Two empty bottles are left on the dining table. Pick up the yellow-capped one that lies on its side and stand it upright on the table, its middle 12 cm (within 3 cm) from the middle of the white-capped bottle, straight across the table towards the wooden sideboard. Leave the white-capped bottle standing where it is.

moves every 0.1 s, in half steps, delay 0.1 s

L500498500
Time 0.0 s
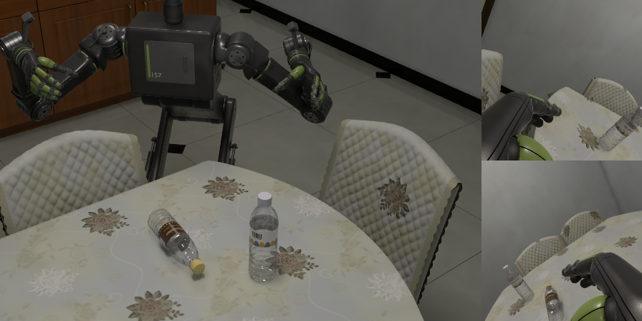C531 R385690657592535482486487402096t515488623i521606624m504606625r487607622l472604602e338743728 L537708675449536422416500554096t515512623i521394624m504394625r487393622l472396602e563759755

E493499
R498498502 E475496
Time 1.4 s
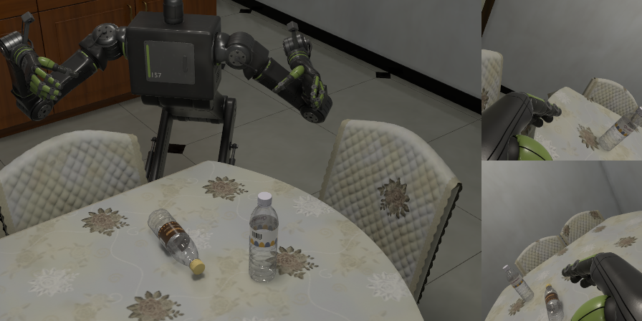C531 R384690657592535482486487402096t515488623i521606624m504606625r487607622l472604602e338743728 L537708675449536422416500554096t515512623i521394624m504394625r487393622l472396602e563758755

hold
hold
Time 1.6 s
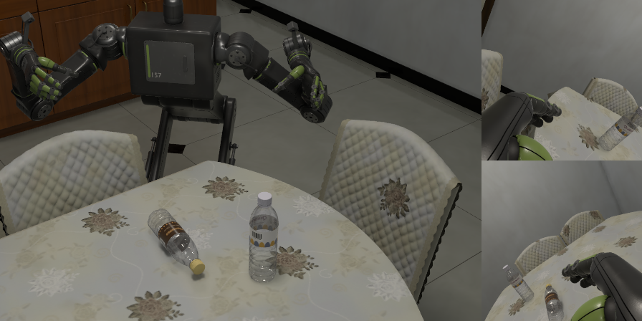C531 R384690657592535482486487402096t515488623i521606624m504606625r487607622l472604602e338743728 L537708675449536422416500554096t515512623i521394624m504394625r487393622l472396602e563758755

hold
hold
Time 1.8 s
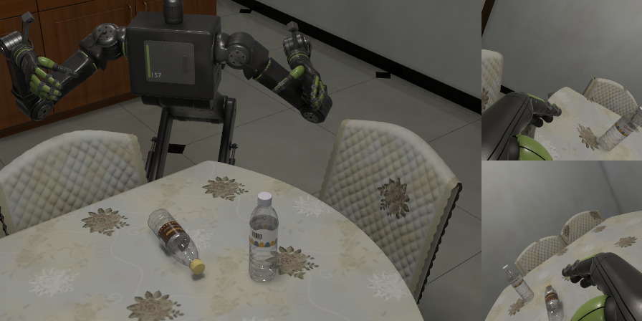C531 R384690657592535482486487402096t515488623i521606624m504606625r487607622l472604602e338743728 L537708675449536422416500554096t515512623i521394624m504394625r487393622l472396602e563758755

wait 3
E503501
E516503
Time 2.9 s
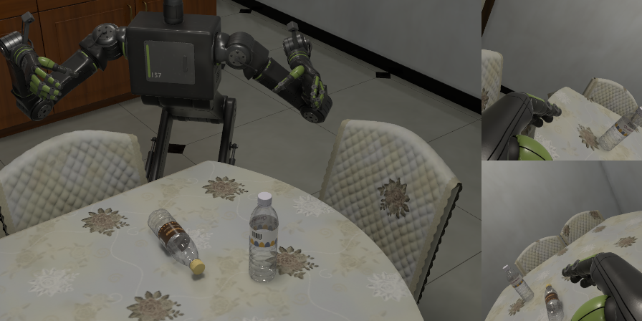C531 R384690657592535482486487402096t515488623i521606624m504606625r487607622l472604602e338743728 L537708675449536422416500554096t515512623i521394624m504394625r487393622l472396602e563758755

E666530
E671531
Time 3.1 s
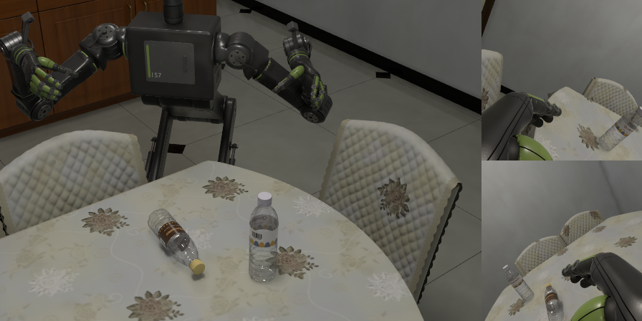C531 R384690657592535482486487402096t515488623i521606624m504606625r487607622l472604602e338743728 L537708675449536422416500554096t515512623i521394624m504394625r487393622l472396602e563758755

E670531
E663530
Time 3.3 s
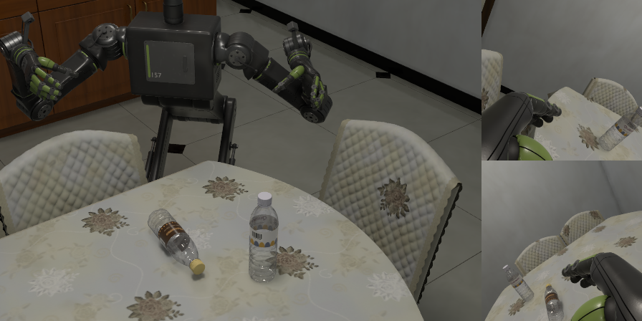C531 R384690657592535482486487402096t515488623i521606624m504606625r487607622l472604602e338743728 L537708675449536422416500554096t515512623i521394624m504394625r487393622l472396602e563758755

E652528
E635525
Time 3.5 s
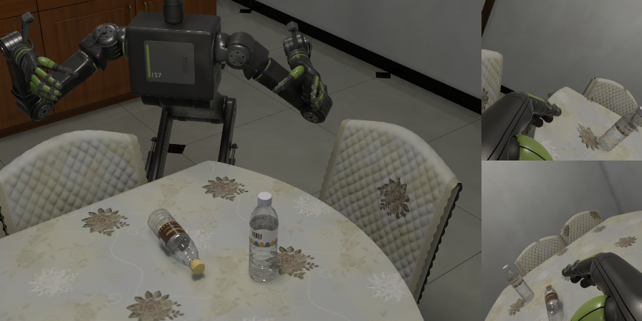C531 R385690657592535482486487402096t515488623i521606624m504606625r487607622l472604602e338743728 L537708675449536422416500554096t515512623i521394624m504394625r487393622l472396602e563758755

E613521
E588516
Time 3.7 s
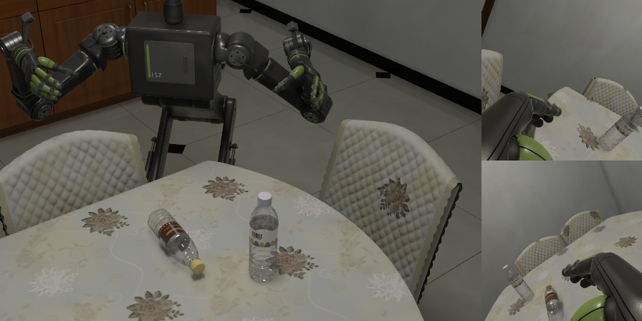C531 R385690657592535482486487402096t515488623i521606624m504606625r487607622l472604602e338743728 L537708675449536422416500554096t515512623i521394624m504394625r487393622l472396602e563758755

E560511
hold
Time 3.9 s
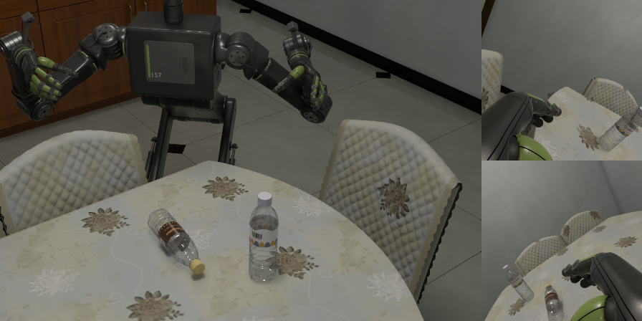C531 R385690657592535482486487402096t515488623i521606624m504606625r487607622l472604602e338743728 L537708675449536422416500554096t515512623i521394624m504394625r487393622l472396602e563758755

hold
hold
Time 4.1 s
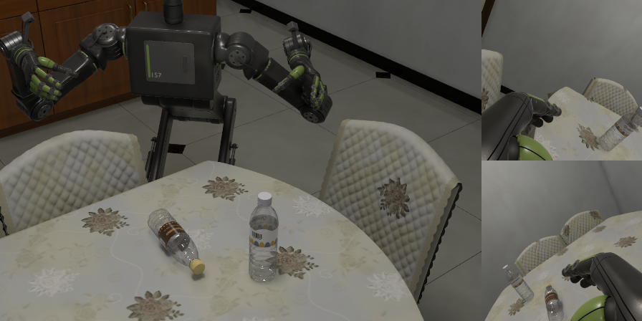C531 R385690657592535482486487402096t515488623i521606624m504606625r487607622l472604602e338743728 L537708675449536422416500554096t515512623i521394624m504394625r487393622l472396602e563758755

hold
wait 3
R500496500 L500496500
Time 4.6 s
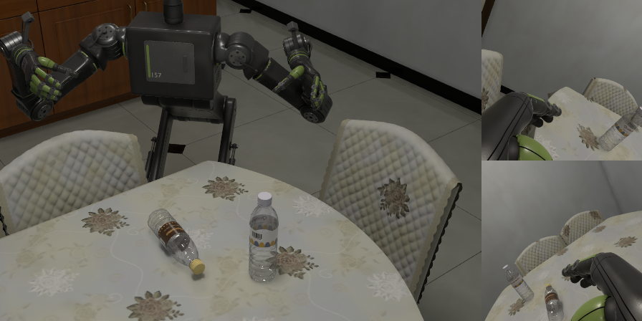C531 R385690657592535482486487402096t515488623i521606624m504606625r487607622l472604602e338743728 L537708675449536422416500554096t515512623i521394624m504394625r487393622l472396602e563758755

R500488500e500488500 L500488500e500490500
R499474502e500476500 L499474502e499476502
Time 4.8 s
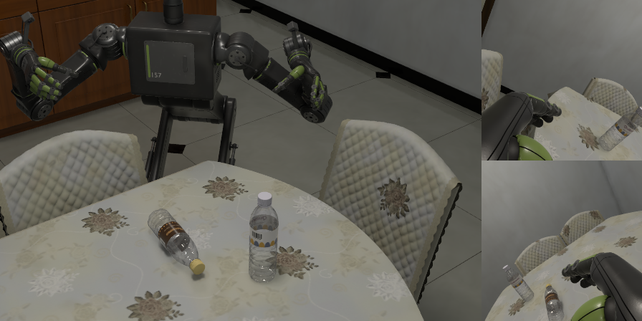C531 R385690657592535482486487402096t515488623i521606624m504606625r487607622l472604602e338742728 L537708675449536422416500554096t515512623i521394624m504394625r487393622l472396602e563758754

R497460501e500462500 L499458502e500462500
R497450501e499452497 L497448501e505450496
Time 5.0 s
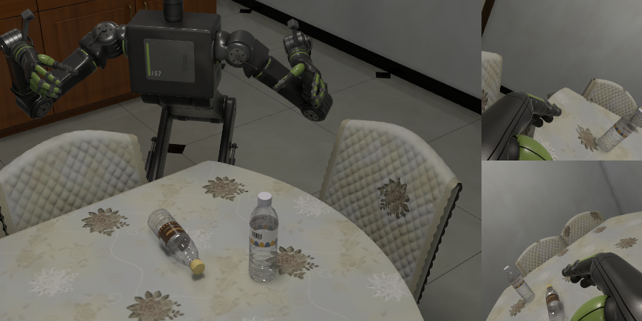C531 R385686657592535482486487402096t515488623i521606624m504606625r487607622l472604602e338738727 L537704675449536422416500554096t515512623i521394624m504394625r487393622l472396602e563753754

R499448502e499452497 L498448499e505450496
R499452502e499454497 L500454500e503454499
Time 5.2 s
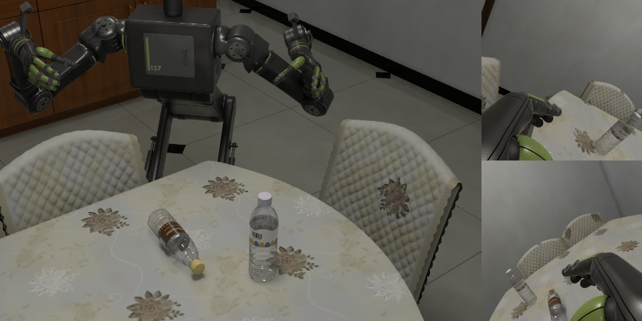C531 R384680657592535482486487402096t515488623i521606624m504606625r487607622l472604602e338732727 L537698675449536422416500554096t515512623i521394624m504394625r487393622l472396602e564747754

R500456500e500458500 L499456502e500460500
R500458500e500460500 L499456502e500460500
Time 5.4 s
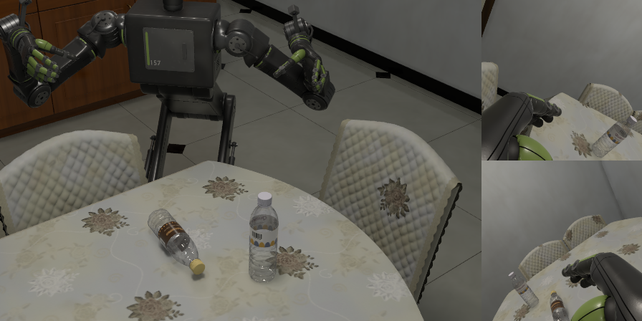C531 R385675657592536482486487402096t515488623i521606624m504606625r487607622l472604602e338728727 L537694674449536422416500554096t515512623i521394624m504394625r487393622l472396602e564742754

R497460501e499460502 L499458502e499462502
R499458502e500460500 L499458502e500460500
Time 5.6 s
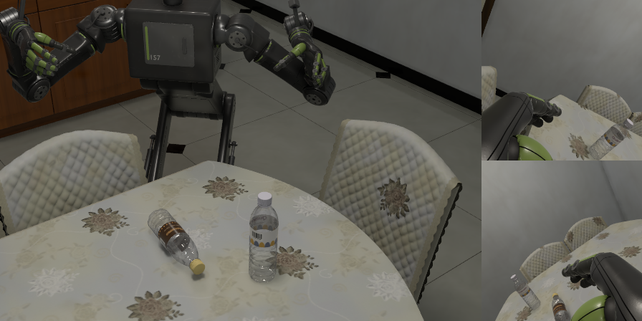C531 R385670657592536482486487402096t515488623i521606624m504606625r487607622l472604602e338723727 L537689674449536422416500554096t515512623i521394624m504394625r487393622l472396602e564738754

R499460502e500462500 L497460501e500462500
R499460502e500462500 L499462502e499464502
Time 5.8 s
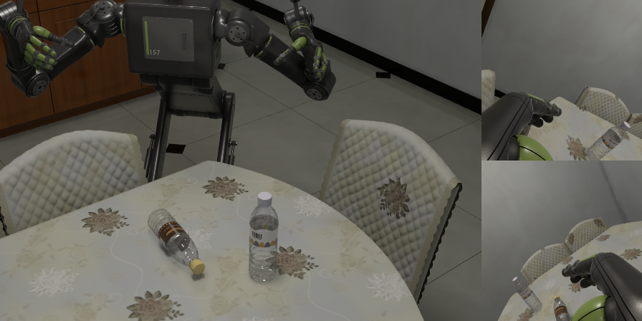C531 R385666657592535482486487402096t515488623i521606624m504606625r487607622l472604602e338719727 L537684675449536422416500554096t515512623i521394624m504394625r487393622l472396602e564733754

R499466502e501466503 L499466502e495468504
R499476502e501474506 L499474502e491478506
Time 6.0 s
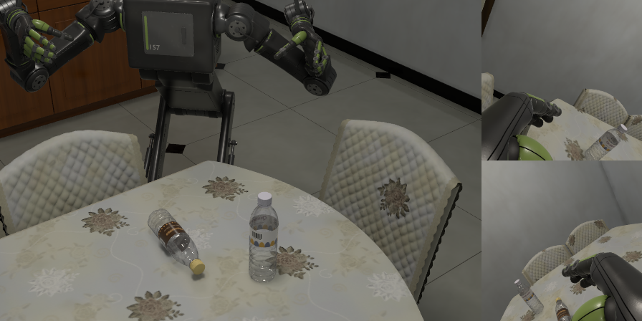C531 R385662657592536482486487402096t515488623i521606624m504606625r487607622l472604602e338715727 L537681675449536422416500554096t515512623i521394624m504394625r487393622l472396602e564730754

hold
hold
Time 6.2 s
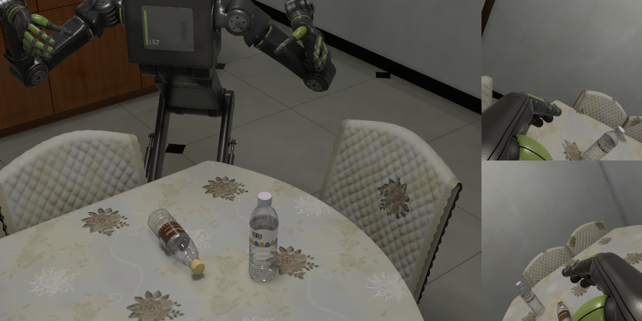C531 R385660657592535482486487402096t515488623i521606624m504606625r487607622l472604602e338713728 L537678675449536422416500554096t515512623i521394624m504394625r487393622l472396602e563729755

R499498502
hold
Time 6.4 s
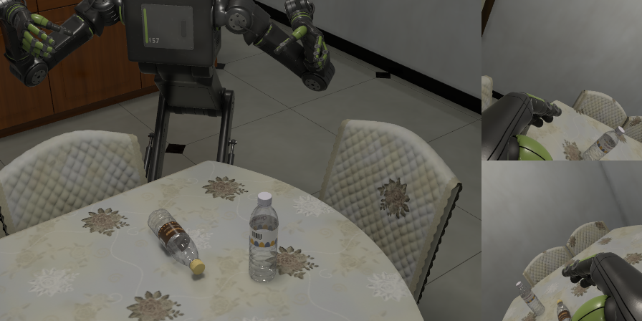C531 R385660657592535482486487402096t515488623i521606624m504606625r487607622l472604602e338713728 L537679674449536422416500554096t515512623i521394624m504394625r487393622l472396602e563729755

hold
L498470499500508504500
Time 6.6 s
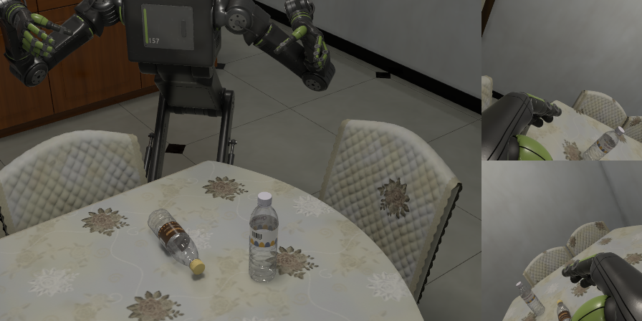C531 R385660657592535482486487402096t515488623i521606624m504606625r487607622l472604602e338713728 L537679674449536422416500554096t515512623i521394624m504394625r487393622l472396602e563729755

L496442495499518506500
L491426487497528508500
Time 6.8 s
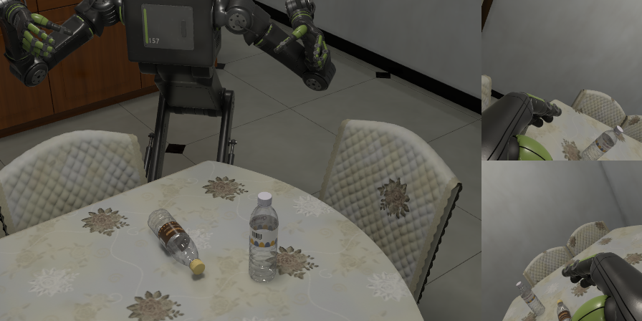C531 R385660657592535482486487402096t515488623i521606624m504606625r487607622l472604602e338713728 L536674674445535424418498558096t515512623i521394624m504394625r487393622l472396602e566724752

L482424479496534510500
L473438469496536510500
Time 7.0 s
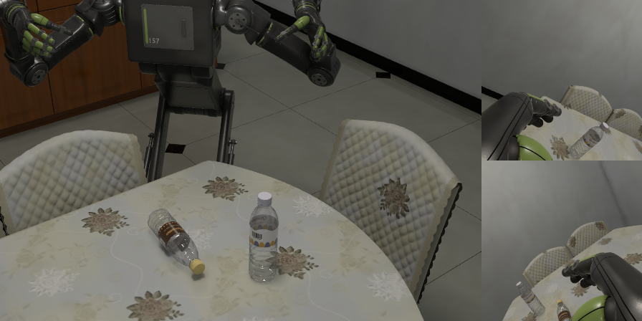C531 R385660657592535482486487402096t515488623i521606624m504606625r487607622l472604602e338713728 L535667672436532431426496567096t515512623i521394624m504394625r487393622l472396602e569717748

L461458457497536505500
L450480445494536501500
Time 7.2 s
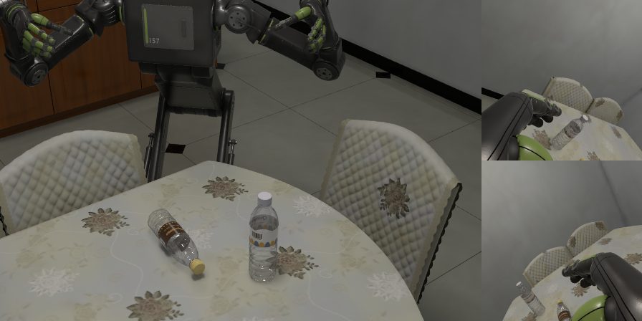C531 R385660657592535482486487402096t515488623i521606624m504606625r487607622l472604602e338713728 L531661669425529440436494577096t515512623i521394624m504394625r487393622l472396602e571712746

L441500437492534497500
L435520431493534493500
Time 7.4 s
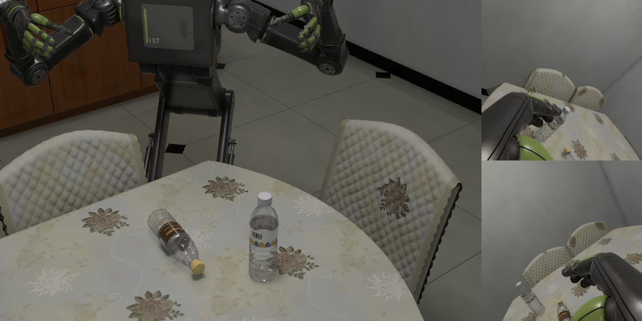C531 R385660657592536482486487402096t515488623i521606624m504606625r487607622l472604602e338713728 L525659662418528451448496585096t515512623i521394624m504394625r487393622l472396602e572707745

L432532431492530490500e513450494
L448532448491520492500e511456497
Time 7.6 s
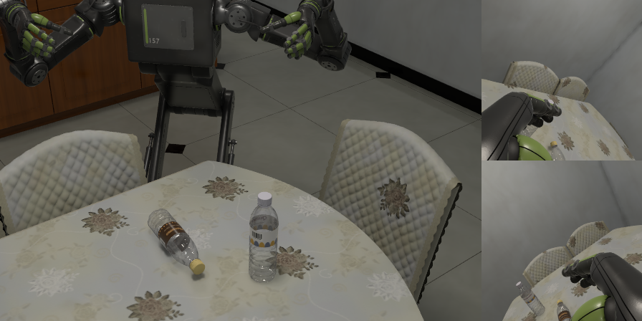C531 R385660657592536482486487402096t515488623i521606624m504606625r487607622l472604602e338713728 L517662655413530461459499591096t515512623i521394624m504394625r487393622l472396602e574702744

L464526468493514493500e507466497
L468522475495510492500e509458501
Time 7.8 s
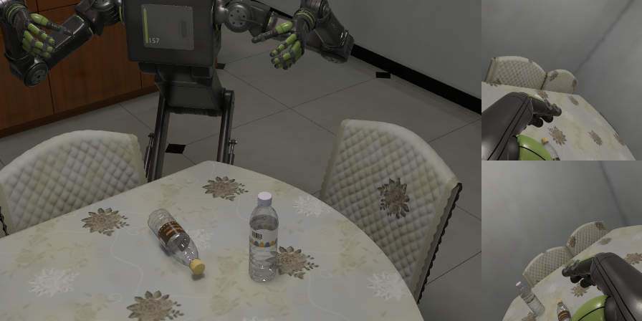C531 R385660657592536482486487402096t515488623i521606624m504606625r487607622l472604602e338713728 L512666650411531466465503594096t515512623i521394624m504394625r487393622l472396602e575698744

L469520474495510492500e508444498
L474522474495510492500e504456493
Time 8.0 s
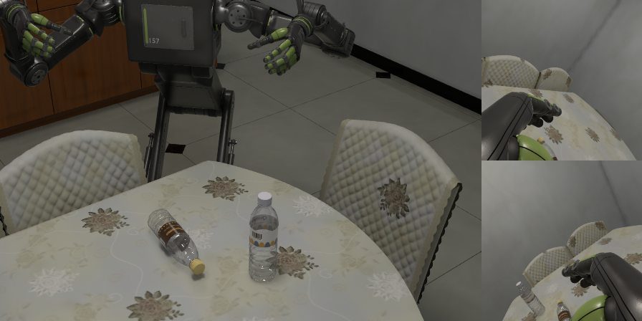C531 R385660657592536482486487402096t515488623i521606624m504606625r487607622l472604602e338713728 L509668647411533469469505595096t515512623i521394624m504394625r487393622l472396602e576692744

L477522473494508494500e495496478
L472526473495508492500
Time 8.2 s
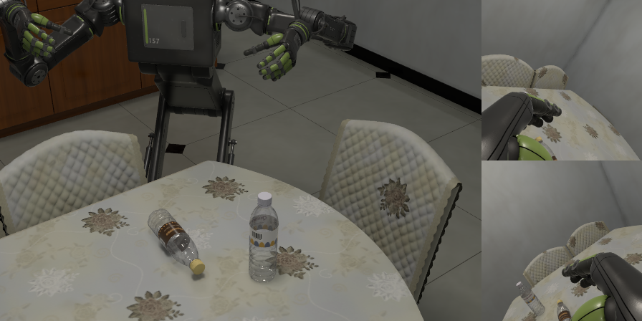C531 R385660657592536482486487402096t515488623i521606624m504606625r487607622l472604602e338713728 L506671644411535472473508596096t515512623i521394624m504394625r487393622l472396602e575690741

L468528473496508491500
L468528473495510490500
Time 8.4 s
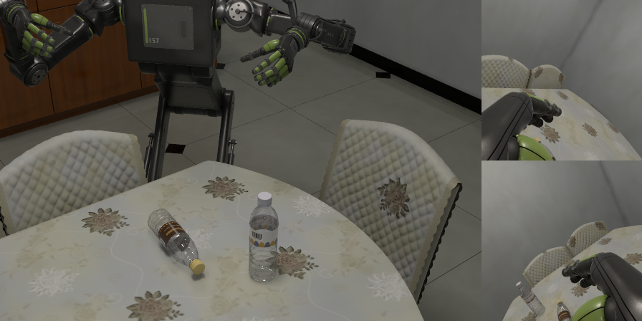C531 R385660657592536482486487402096t515488623i521606624m504606625r487607622l472604602e338713728 L503674641411537475477510597096t515512623i521394624m504394625r487393622l472396602e572696735

L460540463491514487500
L448554448489516484500
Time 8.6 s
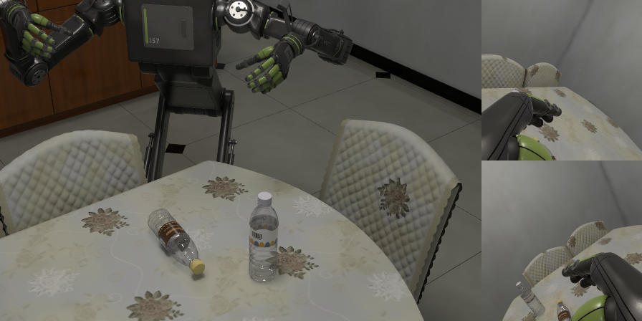C531 R385660657592536482486487402096t515488623i521606624m504606625r487607622l472604602e338713728 L500678638411540478482514597096t515512623i521394624m504394625r487393622l472396602e568702729

L439562443488516478500
L437566442485518474500
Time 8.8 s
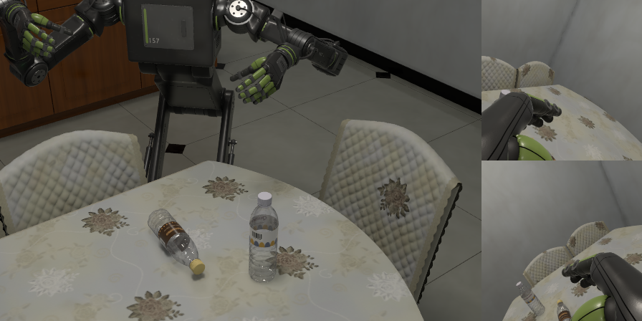C531 R385660657592536482486487402096t515488623i521606624m504606625r487607622l472604602e338713728 L493685631413545482490519598096t515512623i521394624m504394625r487393622l472396602e562707721

L440566446483518475500
L443568448481516474500
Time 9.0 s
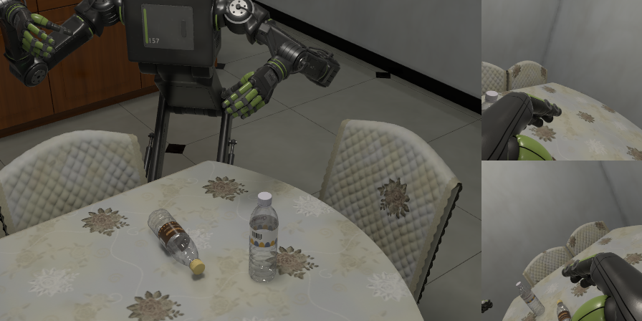C531 R385660657592536482486487402096t515488623i521606624m504606625r487607622l472604602e338713728 L486692625416552485499526597096t515512623i521394624m504394625r487393622l472396602e555711715

L446566450479514473500
L449564454480514471500
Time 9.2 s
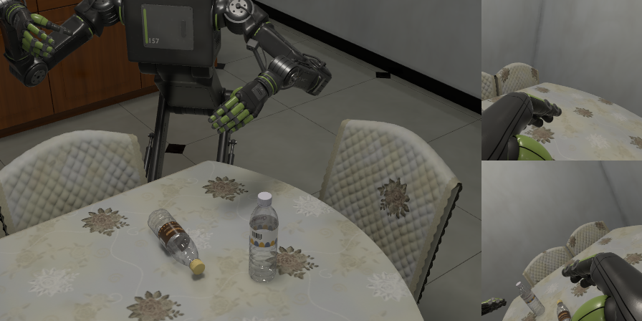C531 R384660657592536482486487402096t515488623i521606624m504606625r487607622l472604602e338713728 L480701619421559486508533594096t515512623i521394624m504394625r487393622l472396602e549714710

L451562457480514471500
L455560460479512473500
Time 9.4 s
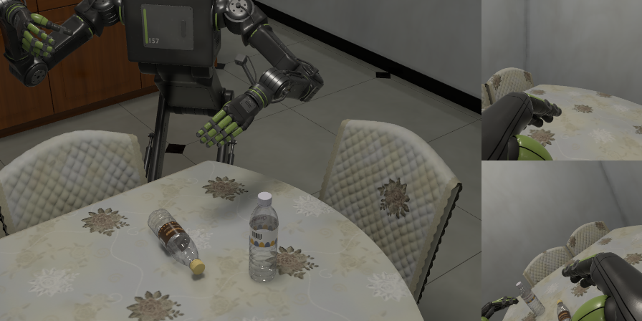C531 R384660657592536482486487402096t515488623i521606624m504606625r487607622l472604602e338713728 L475708614427567486517538591096t515512623i521394624m504394625r487393622l472396602e543715705

L458556462478512472500
L460552466478512472500
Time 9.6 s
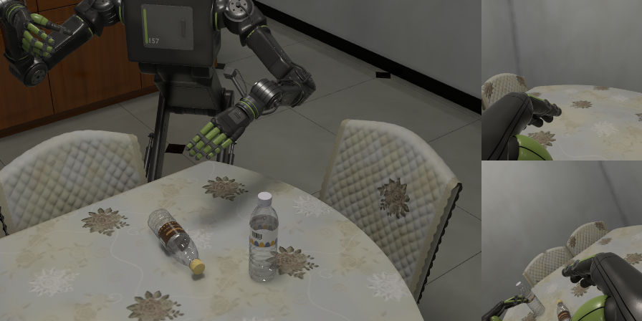C531 R384660657592535482486487402096t515488623i521606624m504606625r487607622l472604602e338713728 L470715609433572484526543586096t515512623i521394624m504394625r487393622l472396602e537716702

L465548469478512472500
L468548473478512472500
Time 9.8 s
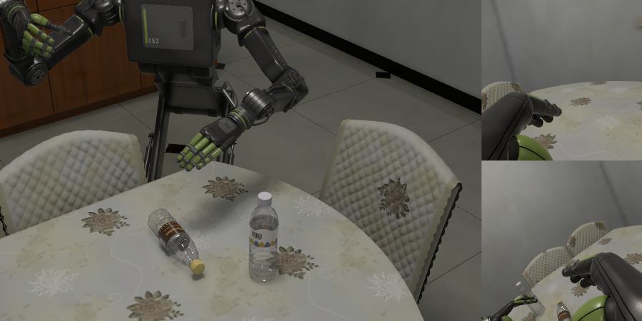C531 R384660657592535482486487402096t515488623i521606624m504606625r487607622l472604602e338713728 L466721605440578481535547581096t515512623i521394624m504394625r487393622l472396602e532717699

L471542475478510472500
L473542479479510470500
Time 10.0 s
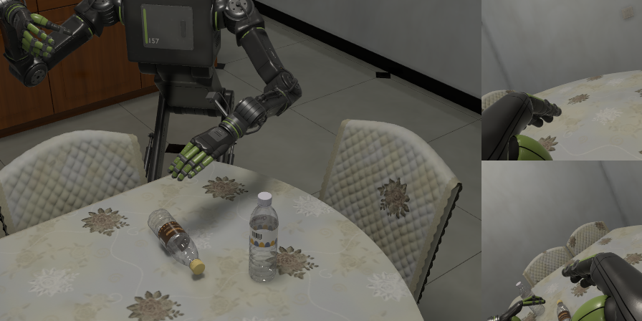C531 R384660657592535482486487402096t515488623i521606624m504606625r487607622l472604602e338713728 L463727602447582476544550575096t515512623i521394624m504394625r487393622l472396602e528717697

L476538482479510470500
L477534483478510472500
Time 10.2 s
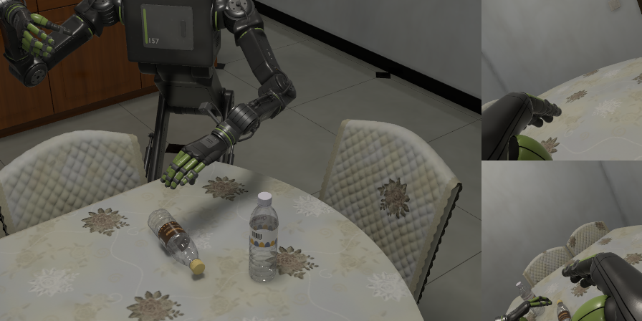C531 R384660657592535482486487402096t515488623i521606624m504606625r487607622l472604602e338713728 L460732599456585472552550569096t515512623i521394624m504394625r487393622l472396602e524717696

L481530486478512472500
L486528489478510472500
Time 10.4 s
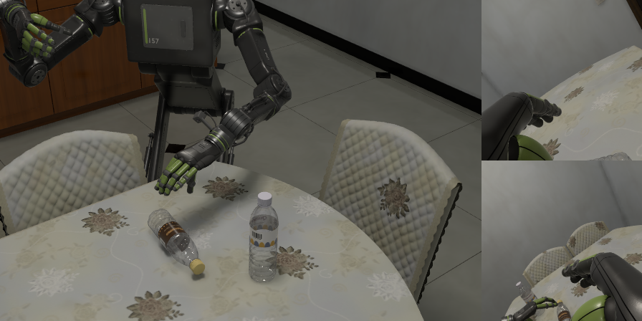C531 R384660657592535482486487402096t515488623i521606624m504606625r487607622l472604602e338713728 L458736597464587466561550562096t515512623i521394624m504394625r487393622l472396602e521717694

L488524493478510472500
L489520495480510471500
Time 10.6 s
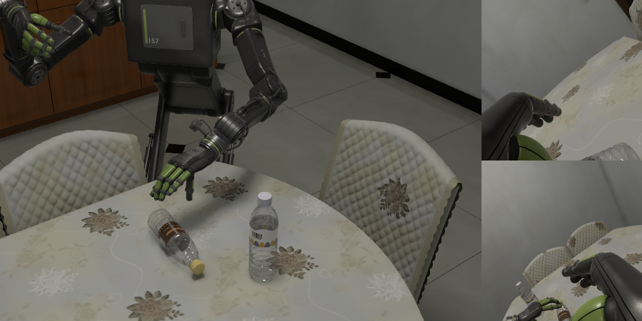C531 R384660657592535482486487402096t515488623i521606624m504606625r487607622l472604602e338713728 L457739595472587459568548555096t515512623i521394624m504394625r487393622l472396602e519717694

L492514497484508476500
L497508501487504483500
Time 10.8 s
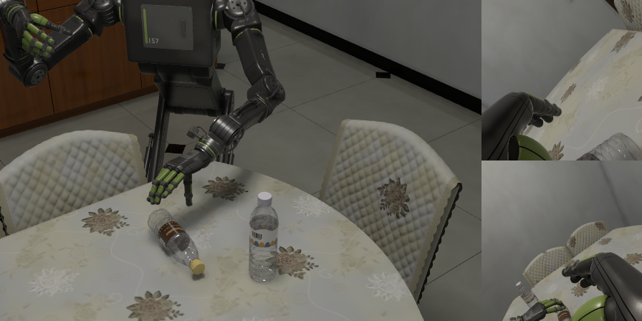C531 R384660657592535482486487402096t515488623i521606624m504606625r487607622l472604602e338713728 L456741594479586454575544549096t515512623i521394624m504394625r487393622l472396602e518717694

L499504502
L502500501497502498500
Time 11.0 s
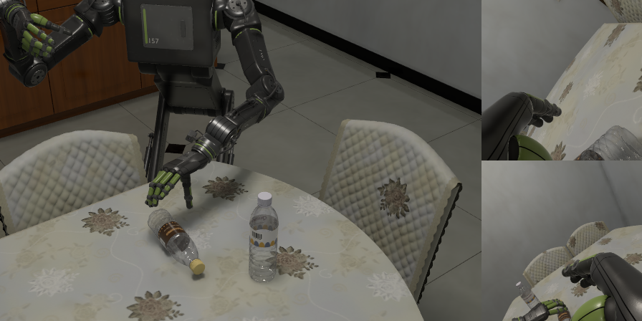C531 R384660657592535482486487402096t515488623i521606624m504606625r487607622l472604602e338713728 L455742594483585451578542546096t515512623i521394624m504394625r487393622l472396602e518717694

hold
L501496503500500500500
